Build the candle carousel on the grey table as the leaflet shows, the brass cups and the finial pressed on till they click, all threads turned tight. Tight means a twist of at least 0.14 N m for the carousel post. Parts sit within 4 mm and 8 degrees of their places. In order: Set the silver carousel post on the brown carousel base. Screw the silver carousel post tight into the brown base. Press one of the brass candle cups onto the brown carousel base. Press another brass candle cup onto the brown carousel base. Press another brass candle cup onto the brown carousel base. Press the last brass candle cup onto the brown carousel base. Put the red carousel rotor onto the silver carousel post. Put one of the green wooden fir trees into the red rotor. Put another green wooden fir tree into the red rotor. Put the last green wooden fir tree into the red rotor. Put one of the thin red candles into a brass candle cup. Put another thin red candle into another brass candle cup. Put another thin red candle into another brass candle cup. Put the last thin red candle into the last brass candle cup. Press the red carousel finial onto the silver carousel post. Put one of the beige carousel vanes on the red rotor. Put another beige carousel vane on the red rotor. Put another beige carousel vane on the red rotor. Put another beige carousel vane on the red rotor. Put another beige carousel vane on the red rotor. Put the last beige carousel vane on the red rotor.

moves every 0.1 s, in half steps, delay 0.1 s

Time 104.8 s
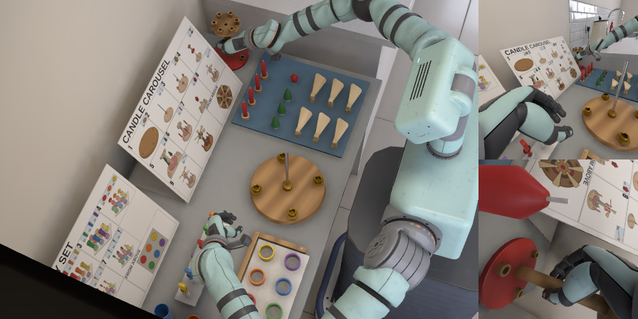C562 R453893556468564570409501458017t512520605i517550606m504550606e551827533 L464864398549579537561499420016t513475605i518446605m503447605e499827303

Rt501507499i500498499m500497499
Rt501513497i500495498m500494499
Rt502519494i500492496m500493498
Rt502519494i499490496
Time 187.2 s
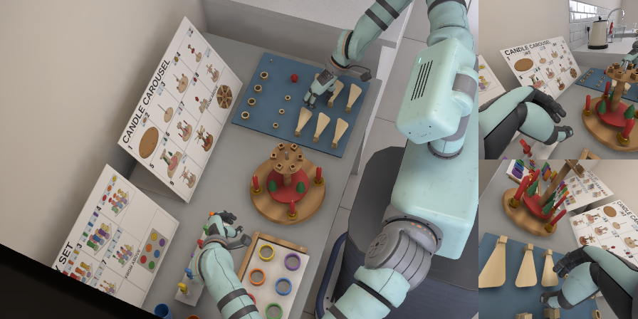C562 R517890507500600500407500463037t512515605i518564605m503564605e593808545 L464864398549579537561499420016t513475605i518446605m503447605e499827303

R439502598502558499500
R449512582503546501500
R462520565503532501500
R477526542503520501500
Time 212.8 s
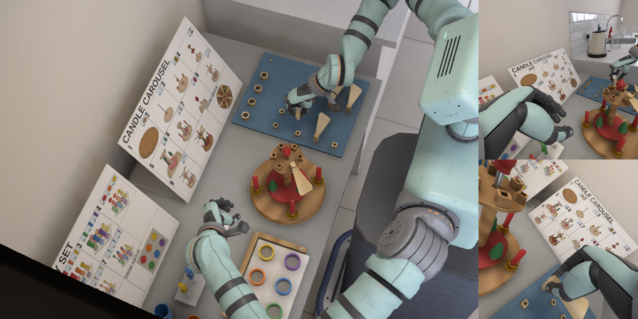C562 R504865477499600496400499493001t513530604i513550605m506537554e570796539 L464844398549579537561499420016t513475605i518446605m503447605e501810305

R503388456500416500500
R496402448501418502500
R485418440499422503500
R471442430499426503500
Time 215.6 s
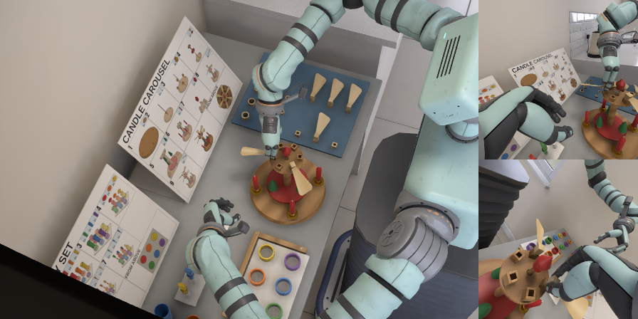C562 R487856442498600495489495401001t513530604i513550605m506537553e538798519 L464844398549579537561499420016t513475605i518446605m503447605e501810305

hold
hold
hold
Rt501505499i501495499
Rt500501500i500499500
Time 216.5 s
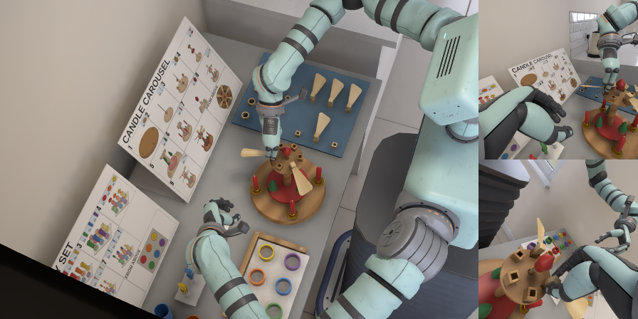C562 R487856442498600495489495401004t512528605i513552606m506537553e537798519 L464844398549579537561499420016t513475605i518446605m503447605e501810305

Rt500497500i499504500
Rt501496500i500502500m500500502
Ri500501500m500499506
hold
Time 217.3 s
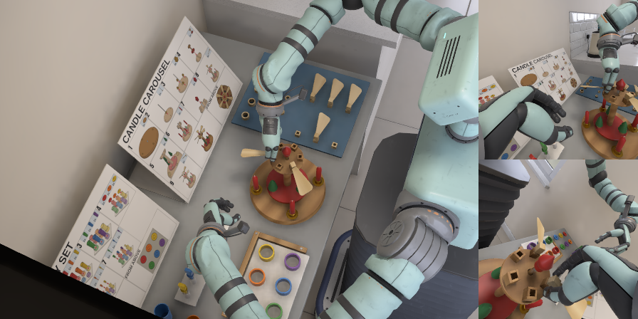C562 R487856442498600495489495401010t513523605i513555606m506537559e537798519 L464844398549579537561499420016t513475605i518446605m503447605e501810305

R508460523500494500500
R515458554501488502500m500500502
R528472584501476502500
R542496606503460501500
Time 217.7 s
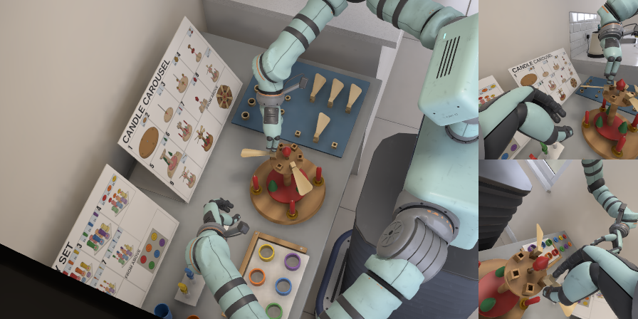C562 R489849448497600496493495400010t513523605i513555606m506536561e541795523 L464844398549579537561499420016t513475605i518446605m503447605e501810305

R552524615503448501500t500497500i500503500e546510533
R559548611502438499500e538520523
R561566599503432501500e528528513
R563580588503430503500e520530508
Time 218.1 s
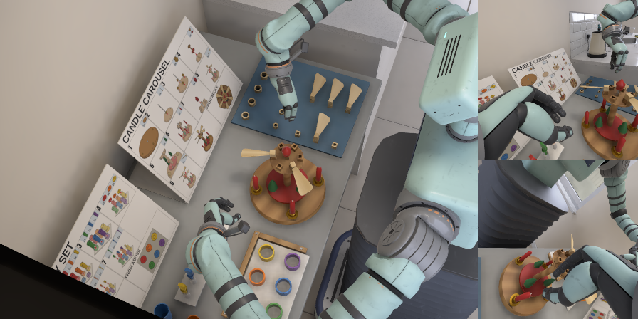C562 R500856474497600495536497407014t513521605i513558606m506536562e553798532 L464844398549579537561499420016t513475605i518446605m503447605e501810305

R566586583503430501500
R566590578503430501500
R565592575501436504500
R564592573501444504500
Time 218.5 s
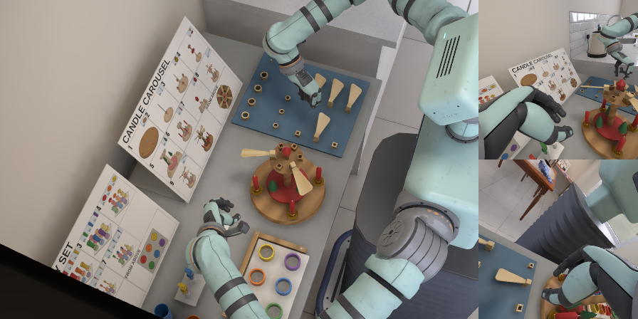C562 R514875492497600494578499437014t513520605i513558606m506536562e558807533 L464844398549579537561499420016t513475605i518446605m503447605e501810305

R558584568503454501500
R551572558503468501500
R541556545503482501500
R530538532
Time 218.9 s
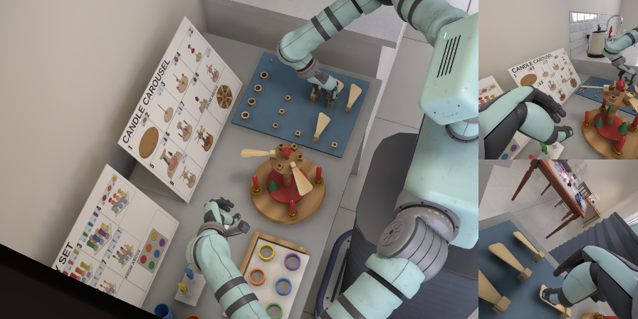C562 R525893505497600493592500462014t513520605i513558606m506536562e565814533 L464844398549579537561499420016t513475605i518446605m503447605e501810305

R519522519
R509508507
hold
R502496499500500500500
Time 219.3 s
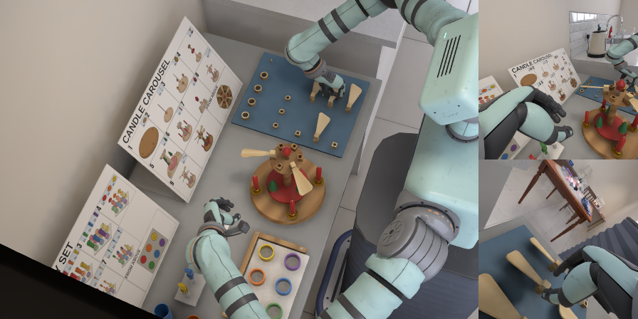C562 R528897509497600494593501464014t513520605i513558606m506536562e566816533 L464844398549579537561499420016t513475605i518446605m503447605e501810305

hold
hold
R501510497
R501522496
R501524496
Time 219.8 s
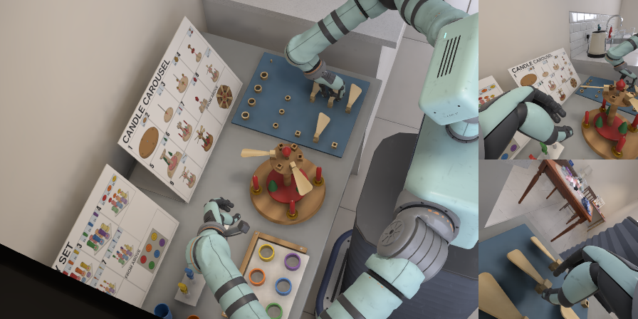C562 R528899509497600494593500463014t513520605i513558606m506536562e566817532 L464844398549579537561499420016t513475605i518446605m503447605e501810305

R501518497t500504500i500496500
R502508499t500507500i500494500
Ri500494500
Rt500506500i500494500
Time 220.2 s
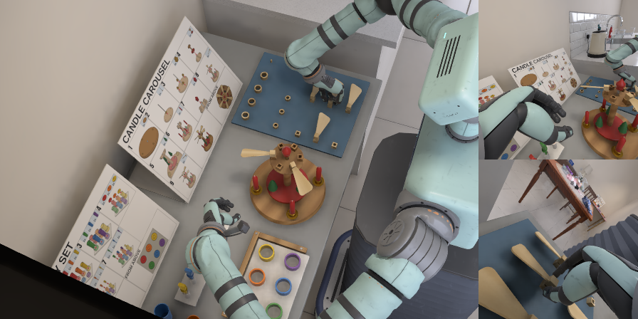C562 R528902508497600494593500464006t513526605i513553606m506536562e565819531 L464844398549579537561499420016t513475605i518446605m503447605e501810305

Rt500505500i501494500
Rt500505500i501493500
Rt500502499i500496499
Rt500506498i501493497m500500499
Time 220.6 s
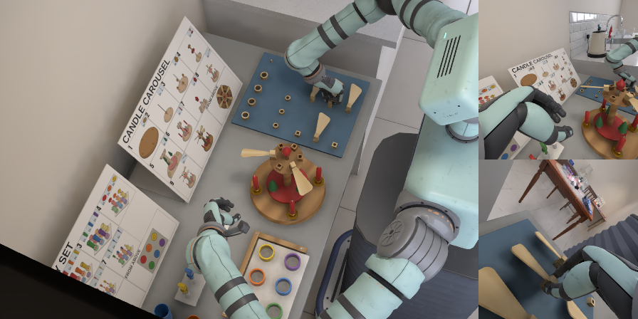C562 R528902508497600494593500464002t513528605i513550607m506536562e565819531 L464844398549579537561499420016t513475605i518446605m503447605e501810305

Rt501511496i502490495m500500497
Ri502490496
R502494499t501512496i502489496m500500497
R502478499m500500497
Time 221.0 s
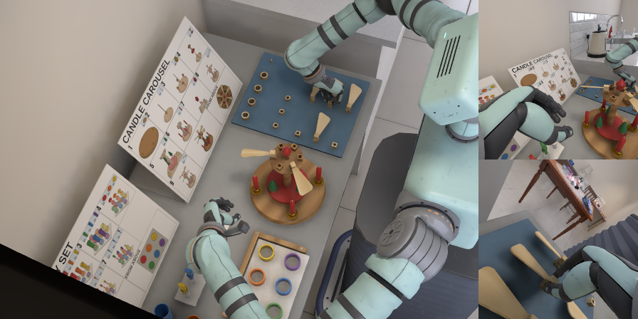C562 R528902508497600494593500464001t513529604i514549605m506536559e565819531 L464844398549579537561499420016t513475605i518446605m503447605e501810305

R503458497
R503440478501504497500m500500497
R502426453501506497500
R500416428501508497500
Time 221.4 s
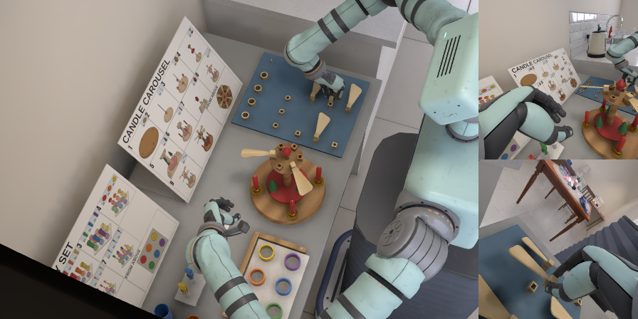C562 R528890503497600495592500462001t513529604i514549605m506537555e566812534 L464844398549579537561499420016t513475605i518446605m503447605e501810305

R493410409501512496500m500500498
R486408401501514496500
R481410399502516495500
R472410397502516493500t502511497m500501499
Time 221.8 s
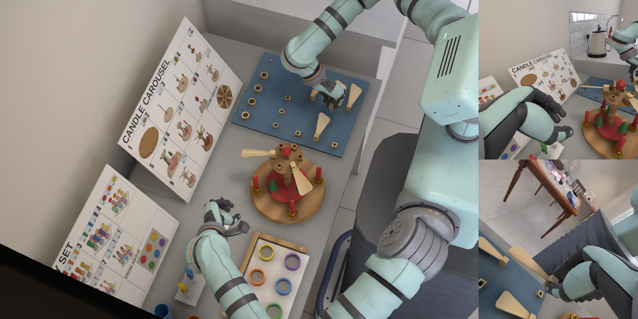C562 R525871483499600497588500453001t513529604i514549605m506537554e558804533 L464844398549579537561499420016t513475605i518446605m503447605e501810305

R464412400500514494500
R456416401501514496500
R446422402501512496500e420462444
R437438412499508498500e424466436
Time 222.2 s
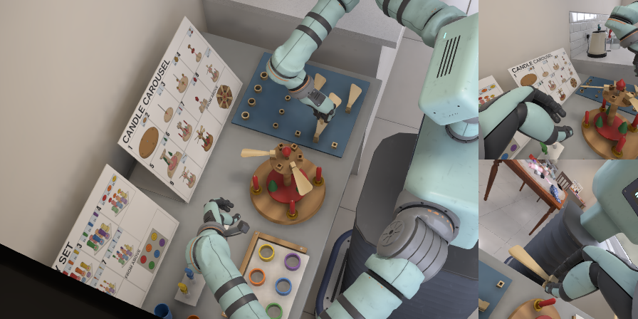C562 R517855464502600499583497445001t513529605i514549605m506538553e546798527 L464844398549579537561499420016t513475605i518446605m503447605e501810305

R433454424
R437478444498502501500
R449502463498502501500
R471516483
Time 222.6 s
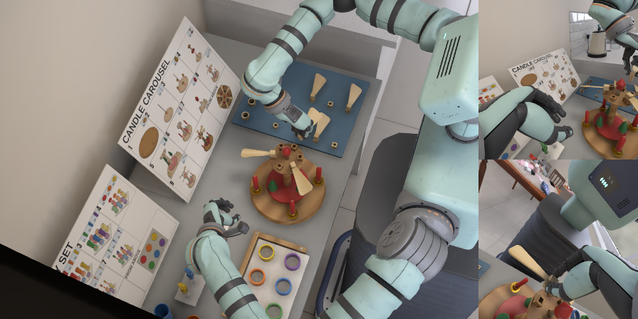C562 R502848448504600499582496443001t513529605i514549605m506538553e530793510 L464845398549579537561499420016t513475605i518446605m503447605e501810305

R490518495
R500512500
hold
hold
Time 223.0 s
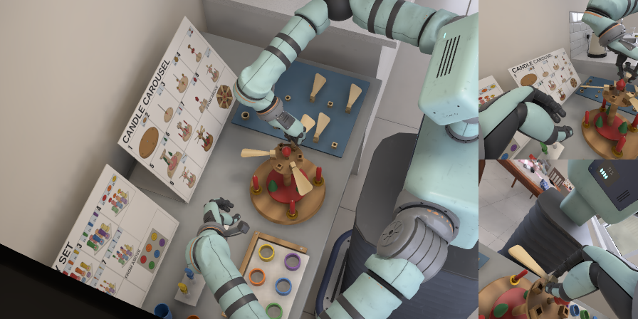C562 R500851447503600498582496442001t513529605i514549605m506538553e529795509 L464844398549579537561499420016t513475605i518446605m503447605e501810305

hold
R501498502501504502500
R501500504504508505500t503511496
R504500505504508505500
R505500502
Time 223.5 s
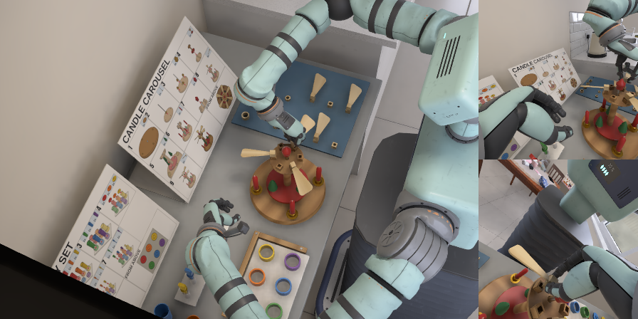C562 R500852448501600500580499439001t514529605i514549605m506538553e530795510 L464844398549579537561499420016t513475605i518446605m503447605e501810305

R503502501
R503502501
R503504501
R503506501
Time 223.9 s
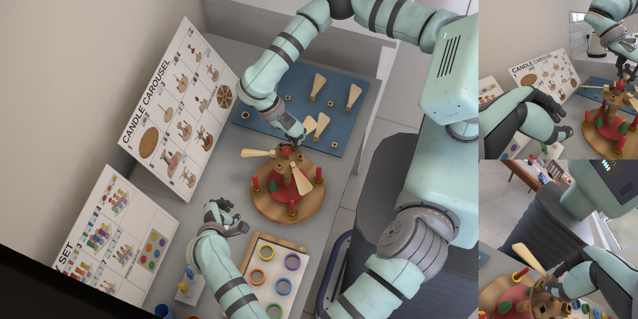C562 R500852448501600500579500439001t514529604i514549605m506538553e530796510 L464844398549579537561499420016t513475605i518446605m503447605e501810305

R503508501
R503508501
R503508501
R504508501
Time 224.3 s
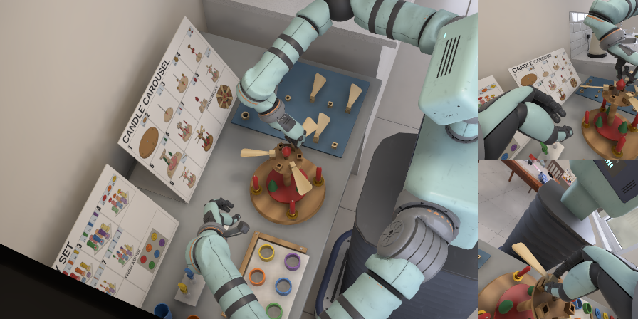C562 R500855448501600500579500438001t514529604i514549605m506538553e530798510 L464844398549579537561499420016t513475605i518446605m503447605e501810305

R504506501
hold
hold
Rt501508498i501492498
Rt500503499i500497499
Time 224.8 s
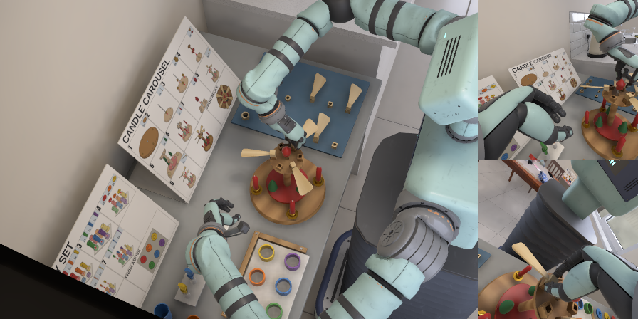C562 R500856448501600500579500438001t514529604i514549606m506538553e530798510 L464844398549579537561499420016t513475605i518446605m503447605e501810305

Rt500499500i500501500
Rt500499500
Rt500498500i500502500
Rt500498500i500502500
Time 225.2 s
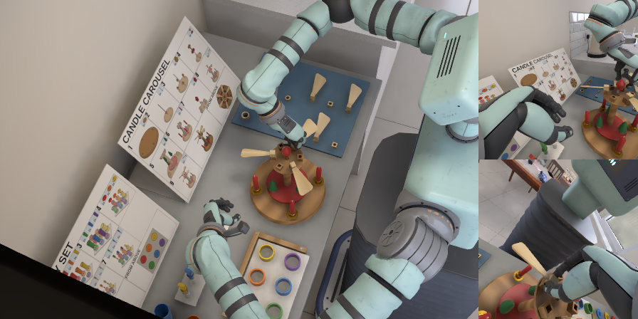C562 R500856448501600500579500438004t514527605i514551606m506538553e530798510 L464844398549579537561499420016t513475605i518446605m503447605e501810305

Rt500495500i500505500m500500501
Rt499496500i499504500m500499505
Rm500500505
Rm499500505
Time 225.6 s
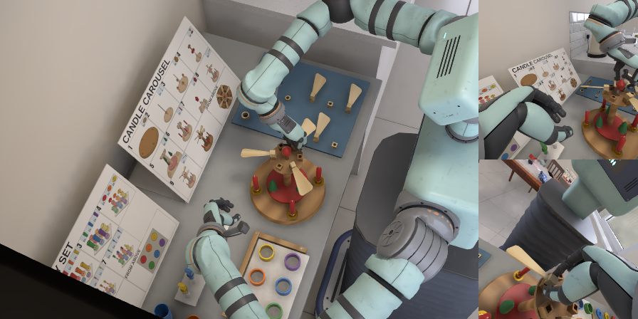C562 R500856448501600500579500439010t514523605i513555606m506537557e530798510 L464844398549579537561499420016t513475605i518446605m503447605e501810305

R503494503t499500500m499500505
R503480503m500499503
R509466507m500500503
R528460524500498500500
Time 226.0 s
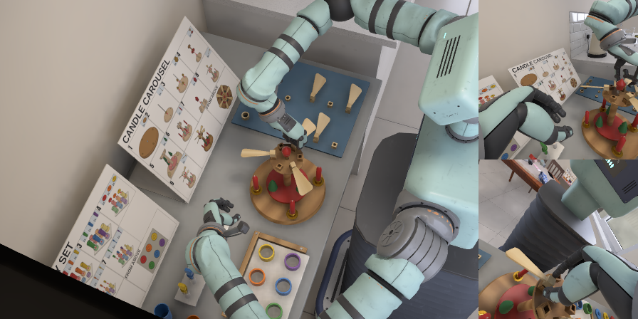C562 R501852448500600500579500439010t513523605i513556606m505536561e530796511 L464844398549579537561499420016t513475605i518446605m503447605e501810305

R549464542500496500500
R570482564498492501500
R582504581498490501500t500498500i500502500
R579532591498488501500t500497500i500503500
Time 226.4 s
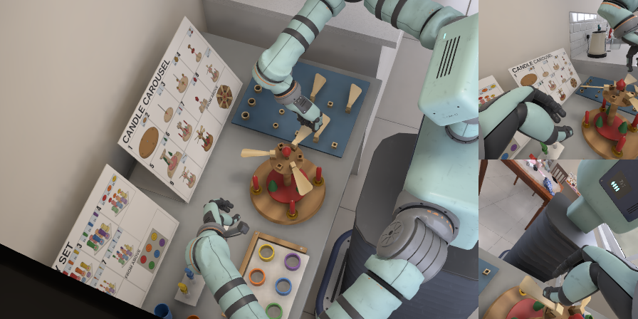C562 R512848459499600500581500442011t513523605i513556606m505537562e538793520 L464844398549579537561499420016t513475605i518446605m503447605e501810305

R570556590498486501500e577520555
R559574587498484501500e567528540
R549584584498484501500
R546588581498484501500
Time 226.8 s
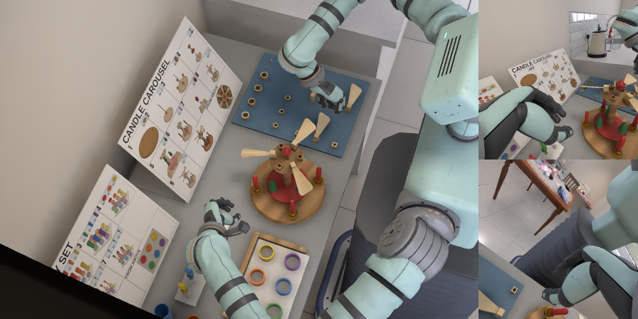C562 R527864480498600497588501452015t513520605i513558606m505537563e558799534 L464844398549579537561499420016t513475605i518446605m503447605e501810305

R545590579498484501500
R545590577498486501500
R545586571499490503500
R540576558499492503500
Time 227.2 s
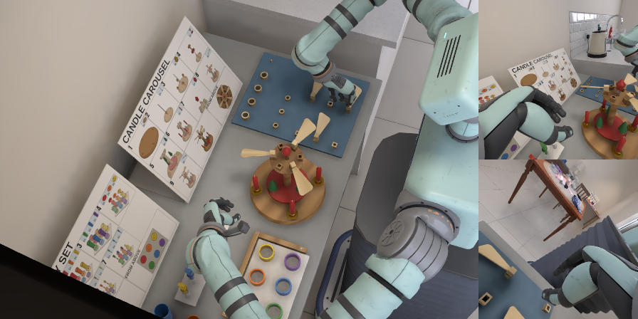C562 R536884497498600494592500461015t513520605i513559606m505537563e570808537 L464844398549579537561499420016t513475605i518446605m503447605e501810305

R533566544501494502500
R523550528
R515532514
R508516506
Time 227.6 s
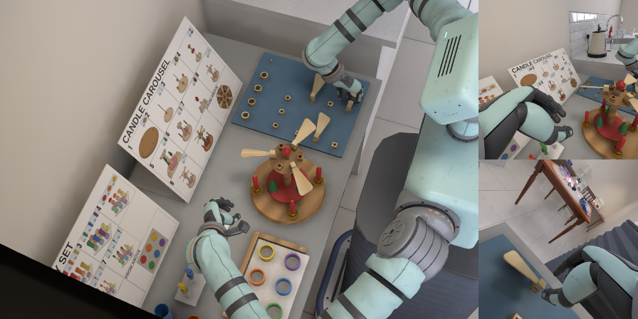C562 R541896504497600494593500463015t513520605i513559606m505537563e575814537 L464844398549579537561499420016t513475605i518446605m503447605e501810305

hold
hold
hold
R501510497
R501522496499500498500
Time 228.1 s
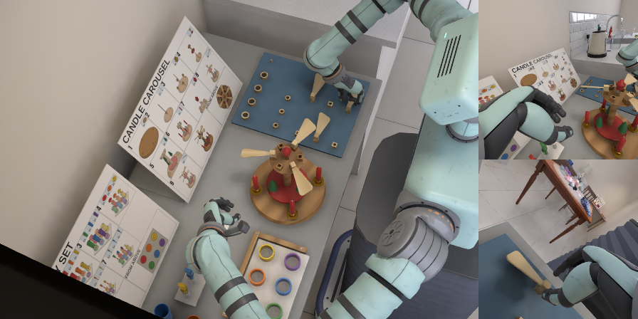C562 R541897504497600494593501463015t513520605i513559606m505537563e575815536 L464844398549579537561499420016t513475605i518446605m503447605e501810305

R501524496
R501518496t500504500i500496500
R501508497t500507500i500493500
hold
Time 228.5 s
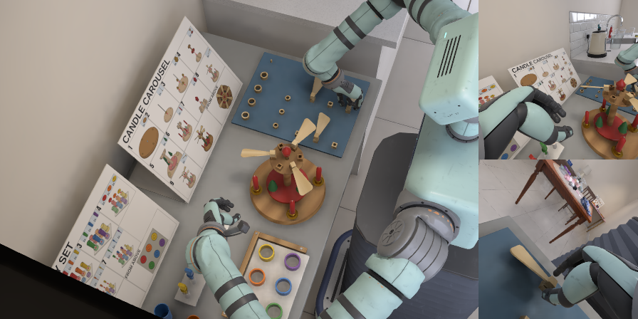C562 R541902503498600494593499463014t513521605i513558606m505537563e574818535 L464844398549579537561499420016t513475605i518446605m503447605e501810305

Rt500505500i500493500
Rt500505500i500493500
Rt500505500i501493500
Rt500502499i501496498
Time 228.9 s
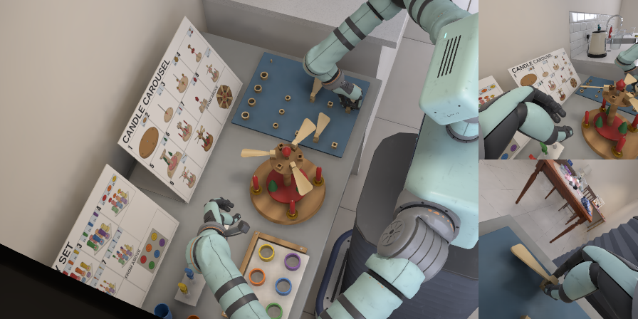C562 R541902503498600494593500463003t513527605i513550606m505537563e574818535 L464844398549579537561499420016t513475605i518446605m503447605e501810305

Rt500506498i501492497m500500499
Rt501510496i502489495m500500497
Rt501512496i502489496
R502494499m500500497
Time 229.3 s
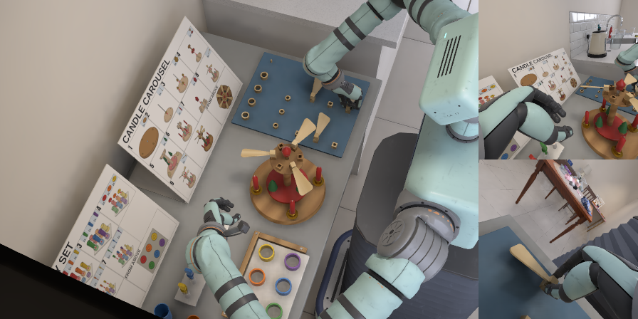C562 R541902503498600494593500463002t513528604i513548606m505537561e574818535 L464844398549579537561499420016t513475605i518446605m503447605e501810305

R502478499m500500497
R501456497t501510497
R491430482500510500500m500500497
R482412462499524498500
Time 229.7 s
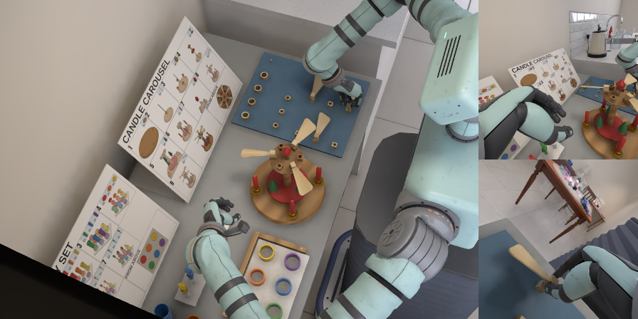C562 R541896502498600494593500462002t513528604i514548606m505537557e574812537 L464844398549579537561499420016t513475605i518446605m503447605e501810305

R472402440499538498500
R465396425501548497500m500500498
R458396417501556496500
R454400412498560494500
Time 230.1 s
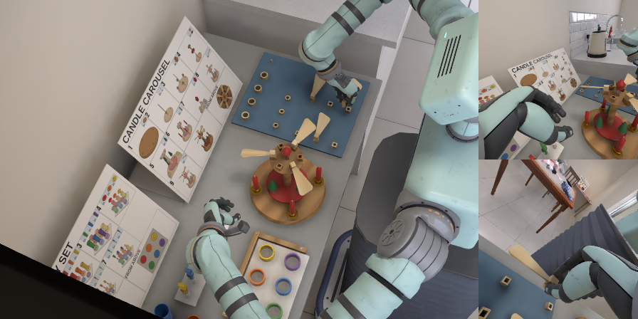C562 R534874489497600497577500436002t513528604i514548606m505537555e571803539 L464844398549579537561499420016t513475605i518446605m503447605e501810305

R453404409498564494500t502510497m500501498
R449408406499566496500
R444416403497564497500e455470486
R440426398495560498500e444472480
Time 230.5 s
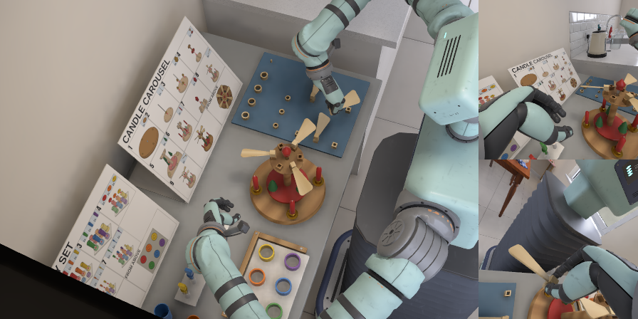C562 R524857472499600498545499410002t513528604i514548606m505538553e565797538 L464844398549579537561499420016t513475605i518446605m503447605e501810305

R437444395495556498500
R436466398497548499500
R444492414497536499500
R457514434496526501500
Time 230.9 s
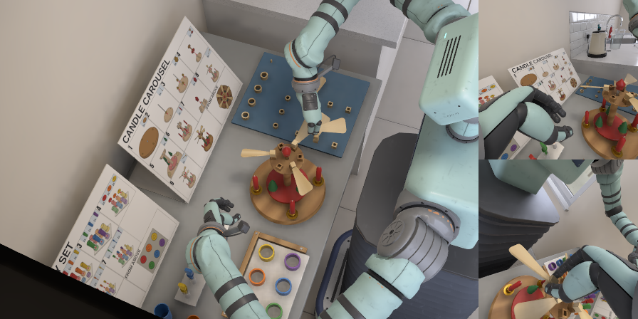C562 R509845447500600498502498400002t513528604i514548606m505538553e547793528 L464844398549579537561499420016t513475605i518446605m503447605e501810305

R476528464497516503500
R493528487499508503500
R501518497
hold
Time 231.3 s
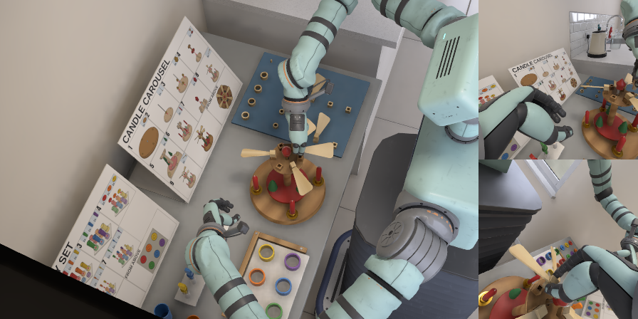C562 R504851441500600497492497400002t513528604i514548606m505538553e543797525 L464844398549579537561499420016t513475605i518446605m503447605e501810305

hold
hold
R502500499500502500500
R500502500504504499500
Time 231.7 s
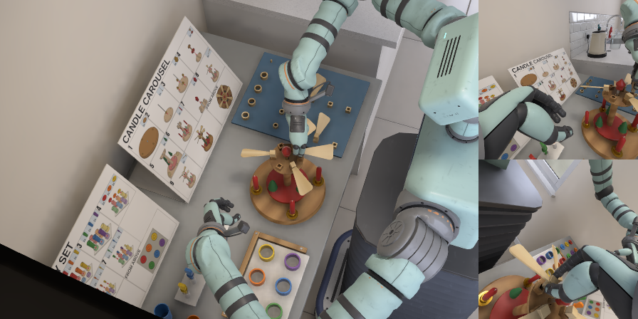C562 R504851440500600497492497400002t513528604i514548606m505538553e544797525 L464844398549579537561499420016t513475605i518446605m503447605e501810305

R500504500506504498500
R502506499
R504506499
R503506501
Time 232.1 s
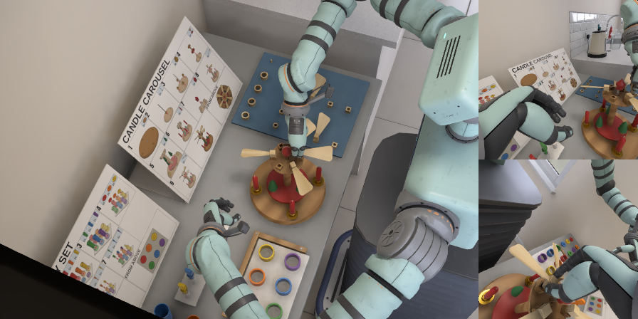C562 R503853440501600499490499401002t513528604i514548606m505538553e542797524 L464844398549579537561499420016t513475605i518446605m503447605e501810305

R503508501
R503508501
R503508501
R503508501
